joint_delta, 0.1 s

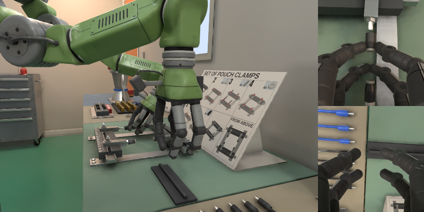R joints 32 -18 71 55 52 -137 -75, 427 -412 124, 0 0 -100, -9 100 0, 27, tips 19 -22 147, 18 21 147, -18 22 146, -18 -22 147. L joints -20 32 26 18 137 141 55, 442 19 36, -59 1 -81, 1 100 0, 8, tips 19 11 147, 18 -13 147, -18 -7 146, -18 4 146. Torso joints 768. Base. Camera 263 -770 273, 33 93 -18, 94 -33 1

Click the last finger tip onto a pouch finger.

R500500500500500500500499i500500500m500500501r500499499 L492490513500493501493492t500484492i500524488m500520489r500480489
